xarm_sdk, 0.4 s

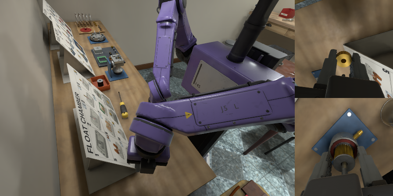R 400 -24 65, 0 -1 -100, -62 -78 0, 48. L 550 152 174, 0 0 -100, 85 -53 0, 26. Base. Camera 658 273 603, -41 -58 -70, -86 50 9
right.set_servo_cartesian([400.4, -23.7, 65.1, 179.8, -0.4, -38.3])
right.set_gripper_position(431)
left.set_servo_cartesian([550.2, 151.8, 173.6, 179.8, 0.1, 57.9])
left.set_gripper_position(235)
base.move(0.0, 0.0, 0.0)

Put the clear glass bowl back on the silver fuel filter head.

right.set_servo_cartesian([397.1, -32.4, 137.3, 179.9, -0.4, -38.4])
right.set_gripper_position(531)
left.set_servo_cartesian([550.0, 151.8, 173.9, 179.7, 0.1, 57.9])
left.set_gripper_position(181)
